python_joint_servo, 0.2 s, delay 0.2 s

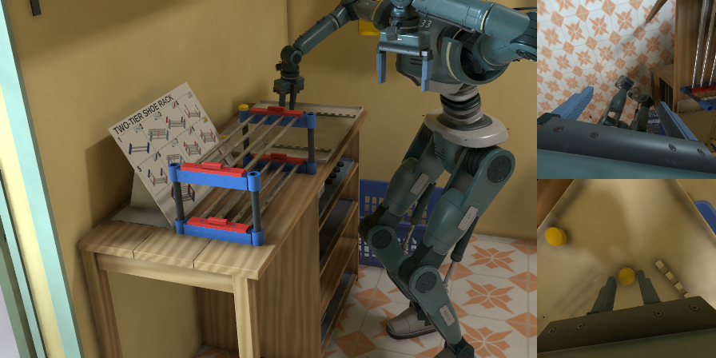R joints 63 94 -90 105 73 -62 -94, 324 -534 43, 6 -16 -98, -93 -37 0, 37. L joints 145 70 -113 127 -57 103 -95, 300 279 352, -1 0 -100, 48 -88 0, 110. Torso joints 381. Base. Camera 1023 1575 784, -25 -87 -42, -95 30 -5
right.servo_j([1.091, 1.645, -1.578, 1.841, 1.271, -1.074, -1.640])
right.gripper.move(0.037)
left.servo_j([2.538, 1.216, -1.976, 2.210, -1.003, 1.794, -1.652])
left.gripper.move(0.110)
torso.move(0.381)
base.move(0.000, 0.000, 0.000)

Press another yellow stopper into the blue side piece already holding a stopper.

right.servo_j([1.066, 1.621, -1.598, 1.816, 1.253, -1.032, -1.625])
